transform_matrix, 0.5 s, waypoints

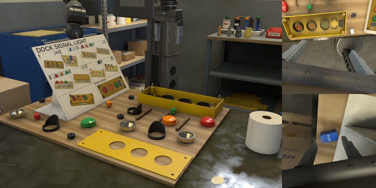R 532 61 84, 0 0 -100, -63 77 0, 63. L 321 463 284, 0 0 -100, 0 -100 0, 110. Base. Camera 1147 1237 458, -62 -71 -34, -75 66 0
right matrix: -0.774 -0.633 0.000 0.532 -0.633 0.774 -0.002 0.061 0.001 -0.002 -1.000 0.084; gripper: 0.063
left matrix: 1.000 0.000 0.000 0.321 0.000 -1.000 -0.001 0.463 0.000 0.001 -1.000 0.284; gripper: 0.110
base: 0.000 0.000 0.000

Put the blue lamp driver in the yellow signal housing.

right matrix: -0.773 -0.634 0.002 0.533 -0.634 0.773 -0.001 0.061 -0.001 -0.002 -1.000 0.041
